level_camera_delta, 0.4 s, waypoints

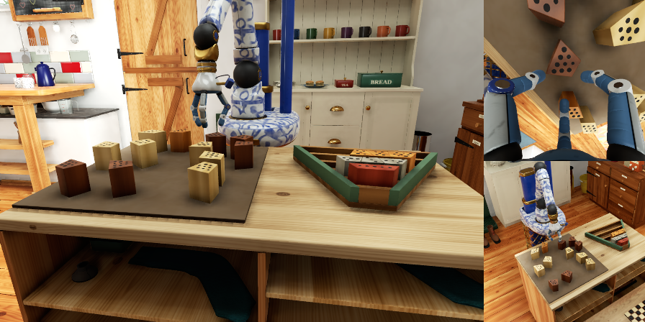R -109 175 947, -2 99 -12, -92 -6 -38, 61, tips 0 -42 145, 32 19 146, -32 19 146. Base. Camera 285, -1 30 95, 100 2 0

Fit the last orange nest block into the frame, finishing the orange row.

R423500548497592488499t500500500i500500500m500500501 B500500500
